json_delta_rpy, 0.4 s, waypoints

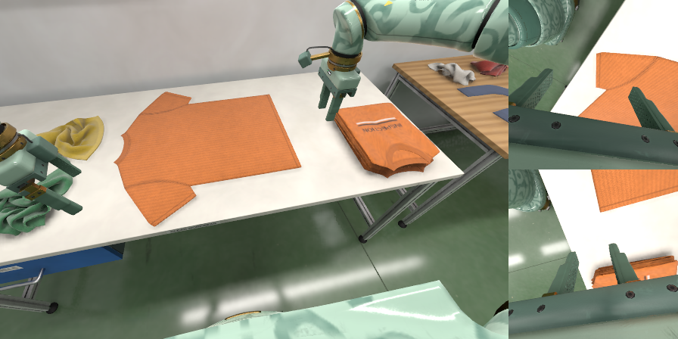R 558 -290 1080, 0 1 -100, 100 0 0, 45. L 425 319 1059, -3 -24 -97, 92 36 -12, 110. Base. Head -10 52. Camera 118 -13 1436, 61 -11 -79, -18 -98 0

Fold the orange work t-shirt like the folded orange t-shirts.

{"right": {"position": {"x": 0.1, "y": 0.1, "z": -0.2}, "rotation": {"roll": 0.0, "pitch": 0.0, "yaw": -0.5}}, "left": {"position": {"x": 27.5, "y": -34.0, "z": 25.1}, "rotation": {"roll": 14.2, "pitch": -2.0, "yaw": -23.2}}, "base": {"forward": 0.0, "left": 0.2, "turn_left": 0.0}}
